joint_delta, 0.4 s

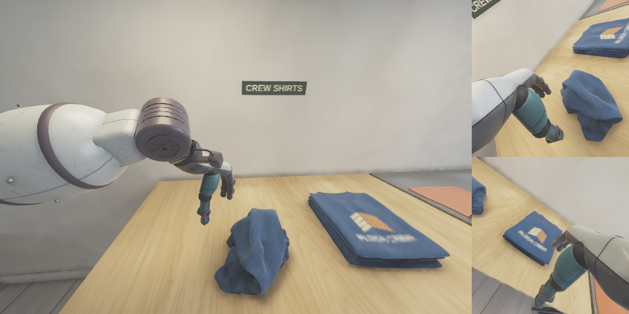R joints 4 64 75 125 85 -98 9, 440 -600 226, 0 0 -100, 100 0 0, 119, tips 21 -14 152, 30 130 154, 6 130 155. L joints 131 43 -77 126 73 -79 54, 634 11 207, 1 0 -100, -86 51 0, 94, tips 22 -1 153, 30 -114 154, 6 -117 154. Torso joints 286. Base. Head -5 20. Camera 269 -8 477, 94 -8 -34, -9 -100 0

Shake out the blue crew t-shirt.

R500501500500500500500500t500500500i500500500 L462527508518529563374486t500492500i500508500m500508500 B500500500 E499501
